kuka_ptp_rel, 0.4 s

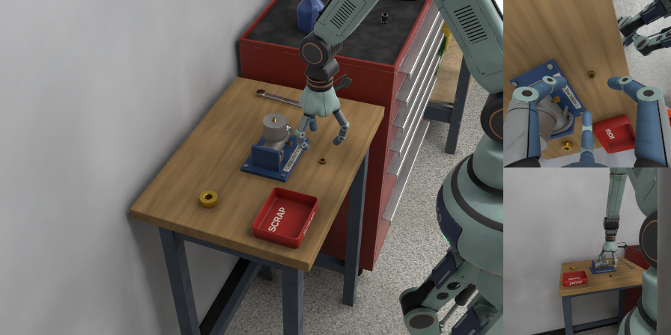R joints 33 22 121 6 31 -135, 338 -223 80, 0 0 -100, -13 99 0, 71, tips 0 -43 147, 38 22 146, -38 22 146. Torso joints 304. Base. Camera 538 982 1054, -2 -75 -66, -100 7 -5

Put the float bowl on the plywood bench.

PTP_REL {A1 -0.93, A2 -1.44, A3 -11.25, A4 -1.60, A5 12.64, A6 2.91}
GRIP(72.0)
